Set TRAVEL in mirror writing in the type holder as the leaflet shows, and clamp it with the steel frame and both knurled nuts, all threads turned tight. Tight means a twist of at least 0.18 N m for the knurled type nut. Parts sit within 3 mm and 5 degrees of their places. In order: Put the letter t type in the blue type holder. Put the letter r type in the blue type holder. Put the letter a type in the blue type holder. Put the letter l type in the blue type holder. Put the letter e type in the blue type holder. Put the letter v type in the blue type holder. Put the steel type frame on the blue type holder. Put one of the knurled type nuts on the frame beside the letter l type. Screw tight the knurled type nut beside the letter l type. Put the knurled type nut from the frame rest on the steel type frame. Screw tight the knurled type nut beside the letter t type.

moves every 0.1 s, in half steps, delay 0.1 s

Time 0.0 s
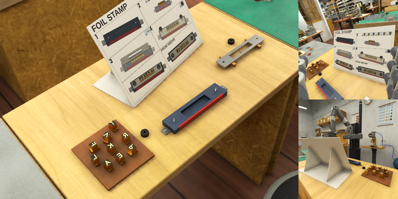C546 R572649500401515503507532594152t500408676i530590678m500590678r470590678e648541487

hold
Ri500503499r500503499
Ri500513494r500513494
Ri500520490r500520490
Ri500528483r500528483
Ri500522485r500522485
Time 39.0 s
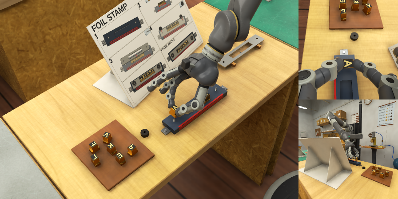C546 R515706442446577467443495582015t500480675i530594677m500518677r470594676e609581502

R569512559510502484500
R548514543507502486500
R528514523505500490500
R513510512
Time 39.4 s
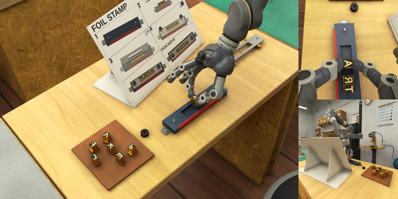C546 R526709452452583471443496582015t500480675i530594677m500518677r470594676e611572499

hold
hold
R500500500
hold
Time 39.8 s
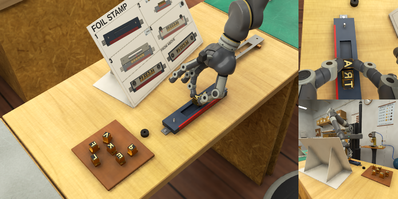C546 R527710452453584472443496582015t500480675i530594677m500518677r470594676e611572499

hold
hold
R500500500
R500504500
R500506500
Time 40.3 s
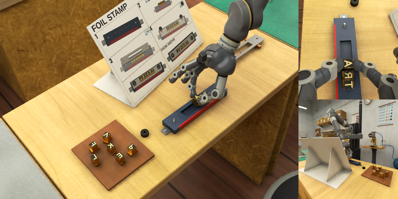C546 R527710452453584472443496582015t500480675i530594677m500518677r470594676e611572499

R501508502
R501512502
R505512503
R507510505
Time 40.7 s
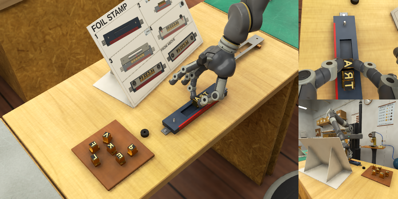C546 R527713453453584472443496582015t500480675i530594677m500518677r470594676e611575500

R504506505
R503502503
hold
hold
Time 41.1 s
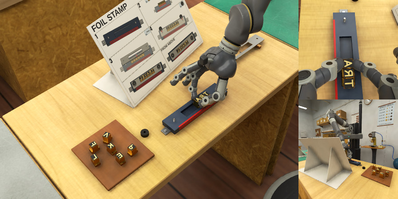C546 R528714453453584472443496582015t500480675i530594677m500518677r470594676e611576501

hold
Rt500505498m500492497
R500498500t500499500m500499500
R500496500t500498500m500501500
R500494500t500497500m500503500
